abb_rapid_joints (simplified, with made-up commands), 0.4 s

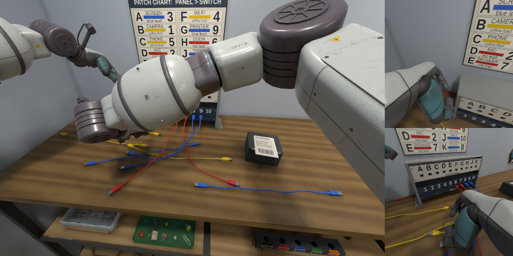R joints 143 5 -112 101 -121 86 -16, 776 183 88, 43 32 -84, 61 -80 0, 13, tips 24 34 133, 26 83 136, 9 54 93. L joints 143 49 -102 81 -94 46 -112, 978 256 252, 19 -53 -83, -94 -34 -1, 14, tips 24 -34 133, 26 -82 135, 9 -54 93. Torso joints 291. Base. Head -5 34. Camera 263 -8 460, 83 -7 -56, -9 -100 0
T_ROB_R: MoveAbsJ [142.7,4.7,-112.2,100.5,-120.9,86.4,-15.6], v10, fine, tool0;
T_ROB_R: g_MoveTo 13.4;
T_ROB_R: Set_thumb [23.9,34.5,133.2];
T_ROB_R: Set_index [25.8,82.6,135.5];
T_ROB_R: Set_middle [8.7,54.0,93.1];
T_ROB_L: MoveAbsJ [142.9,48.7,-101.9,80.7,-94.0,46.1,-111.8], v10, fine, tool0;
T_ROB_L: g_MoveTo 14.0;
T_ROB_L: Set_thumb [23.8,-34.0,133.1];
T_ROB_L: Set_index [25.8,-82.4,135.4];
T_ROB_L: Set_middle [8.9,-54.5,93.1];
Set_torso [291.4];
Set_base [0.0,0.0,0.0];
Set_head [-4.9,33.9];

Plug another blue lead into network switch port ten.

T_ROB_R: MoveAbsJ [142.4,5.4,-112.2,103.9,-127.3,75.8,-24.2], v150, fine, tool0;
T_ROB_R: g_MoveTo 13.6;
T_ROB_R: Set_thumb [23.9,34.9,133.2];
T_ROB_R: Set_index [25.2,82.2,135.4];
T_ROB_R: Set_middle [8.7,54.0,93.2];
T_ROB_L: Set_thumb [23.8,-33.8,133.1];
T_ROB_L: Set_index [25.0,-81.9,134.7];
T_ROB_L: Set_middle [8.9,-54.5,92.3];
